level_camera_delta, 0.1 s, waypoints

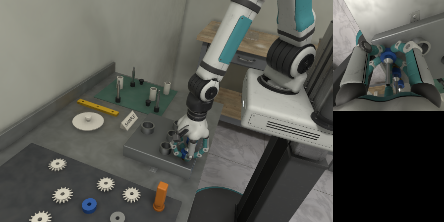R 152 560 623, 0 100 0, 1 0 100, 37, tips 0 -26 146, 24 -11 146, 10 24 146, -14 22 146, -26 -6 146. Base. Camera 638, 8 54 84, 99 -15 0

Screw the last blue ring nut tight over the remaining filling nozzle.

R500500500500501500508t500495500i505500500m504504500r496503500l496497500 B499499500
